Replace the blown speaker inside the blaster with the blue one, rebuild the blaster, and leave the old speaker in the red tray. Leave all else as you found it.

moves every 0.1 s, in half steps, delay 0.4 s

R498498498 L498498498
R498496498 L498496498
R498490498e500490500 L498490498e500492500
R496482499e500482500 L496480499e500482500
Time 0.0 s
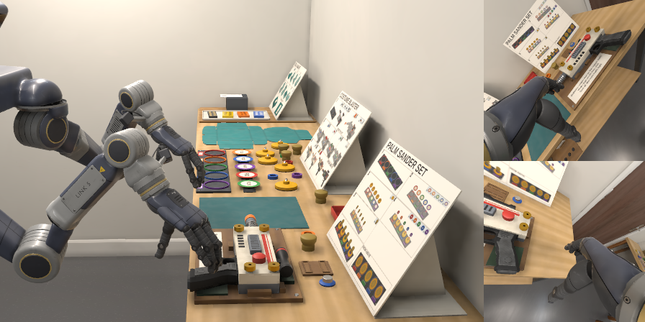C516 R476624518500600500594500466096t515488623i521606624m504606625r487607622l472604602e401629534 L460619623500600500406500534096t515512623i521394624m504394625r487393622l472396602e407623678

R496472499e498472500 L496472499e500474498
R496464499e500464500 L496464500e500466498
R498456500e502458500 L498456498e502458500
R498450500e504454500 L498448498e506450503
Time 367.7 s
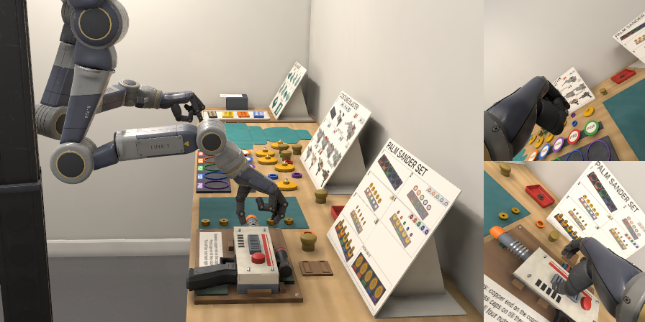C516 R513630594500600501595499531054t515514624i524582626m506583625r490540566l479539559e415592572 L470600714564576503424564496000t521456580i517452625m506456574r490460566l478461559e375587651

R518510614500452500500i500495500m500495500r500500501l500500501
R516526610502456500500t500501501m500496501r500500501l500500501
R512546588502462498500t500505500i500498500m500498500r500500499l500500499
R508562558502470498500t501514497i499494499m500494498r500500497l500500497
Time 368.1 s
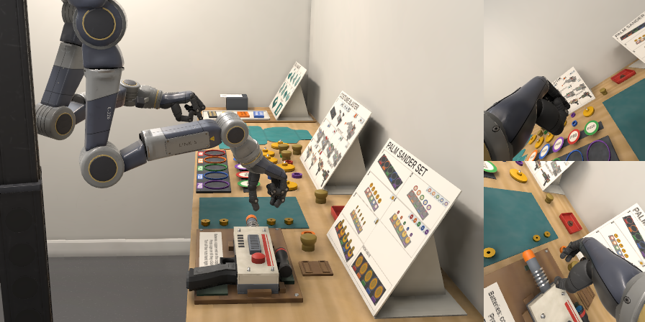C516 R518630620500600500577500564040t515521624i524575625m506576625r490540565l479539559e432593573 L470600714564576503424564496000t521456580i517452625m506456574r490460566l478461559e375587651

R504560530502480498500t500499500i500499500m500499500r500500499l501500500
R502542510502490498500t500496500i500501500r500500501l500500501
R498524500
R498508498
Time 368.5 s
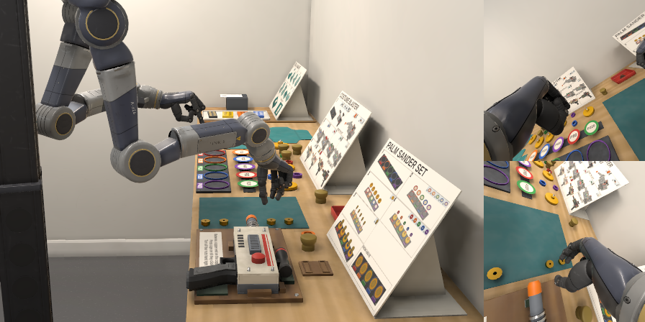C516 R521638642500600499553501585032t515524624i524571625m506571625r490540566l479539560e446591577 L470600714564576503424564496000t521456580i517452625m506456574r490460566l478461559e375587651

R498502498500500500500
hold
hold
hold
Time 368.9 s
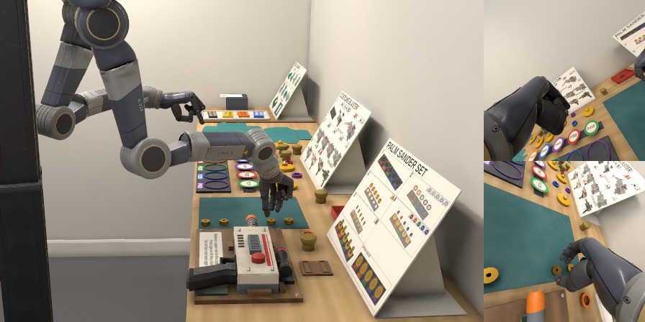C516 R522646644500600500546500589032t515523624i524571625m506570625r490540566l478539560e448591578 L470600714564576503424564496000t521456580i517452625m506456574r490460566l478461559e375587651

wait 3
R500506500
R502516500
R502520500
R500518500
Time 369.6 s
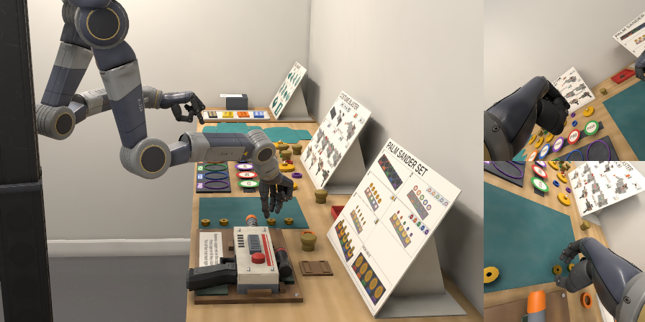C516 R522646644500600500546500589033t515523624i524571625m506570625r490540566l478539560e448591578 L470600714564576503424564496000t521456580i517452625m506456574r490460566l478461559e375587651

R500518500
R498516500t500503500i500496500m500496500
R498508500t500504500m500495500
R498502498i500496500m500495500
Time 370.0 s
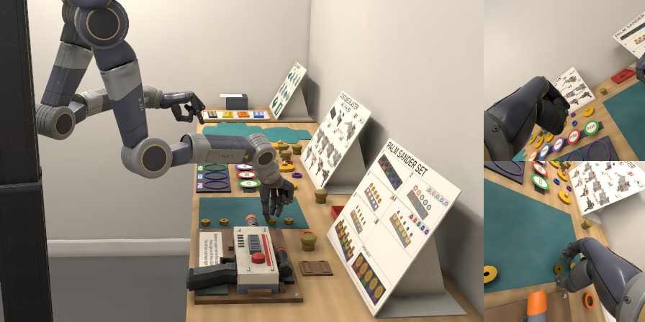C516 R523650644500600500546500589033t515523624i524571625m506570625r490540566l478539560e449590578 L470600714564576503424564496000t521456580i517452625m506456574r490460566l478461559e375587651

Rt500503501i500496500m500495500
Rt500503500i500496500m500496500
Rt500503500i500496500
Rt500501500i500500499m500499500
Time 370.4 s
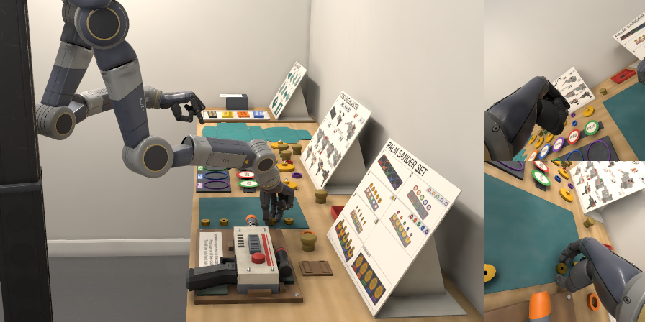C516 R523653645500600500546500589026t515526624i524567625m506567625r490540566l478539560e449590578 L470600714564576503424564496000t521456580i517452625m506456574r490460566l478461559e375587651

Rt500506499i500498500m500497499r500500499l501500499
Rt501512497i499496499m500495498r500500497l501500497
Rt501514496i499494499m500494497
R498496500i499494498m500494497r500500497
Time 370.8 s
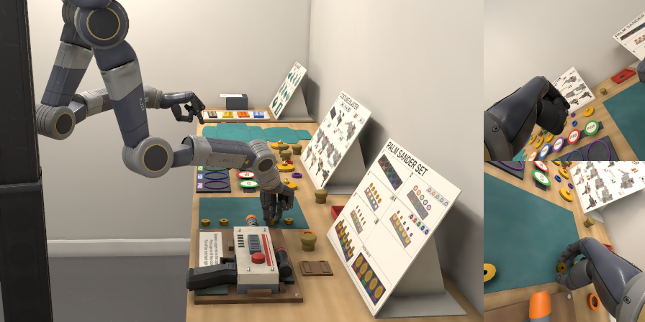C516 R523653644500600500546500589020t515528624i524564625m506562625r490540566l478539560e449590578 L470600714564576503424564496000t521456580i517452625m506456574r490460566l478461559e375587651

R498486500t501513497i499492498m500493498r500500497l501500497
R498470498500498500500r500500497
R496444486500494500500r500500497
R494422470500490500500t501513496r500500497l500500498
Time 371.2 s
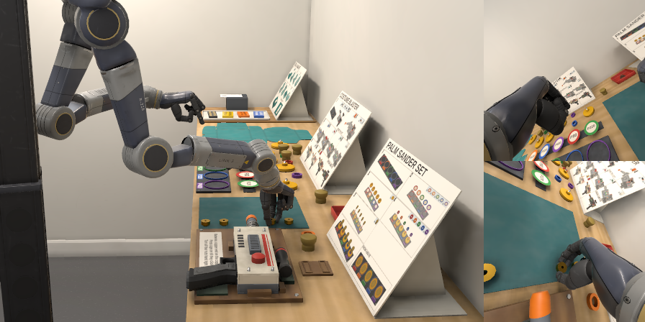C516 R523652645500600500546500589017t516531624i524563625m506561625r490540563l479539557e449590578 L470600714564576503424564496000t521456580i517452625m506456574r490460566l478461559e375587651

R490420444500484500500t501511497i499494498m499495498l500500498
R486430418500480500500t500508498i499496499m499496498r500501497
R482452398500480502500t500506498m500497498l500501498
R480472386500478502500i500497499l500501499
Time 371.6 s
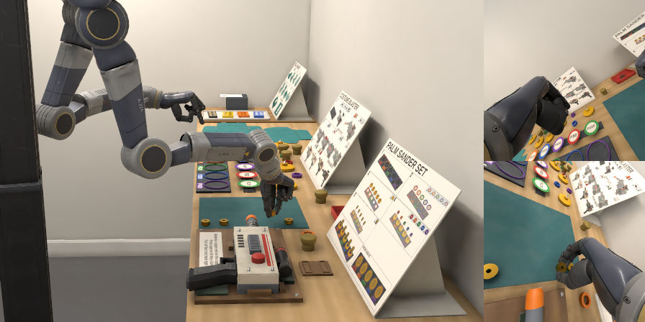C516 R522639640501600500541500591017t515530624i524563625m507561625r491540559l479539554e447591577 L470600714564576503424564496000t521456580i517452625m506456574r490460566l478461559e375587651

R480488382500476502500i500496499m500497499r499502500
R480496382500474502500t501510497i499495498m500496498r499502500l500501500
R480498382500472500500t501513497i499493498m500494498
R480498382500472500500r500501499l500501499
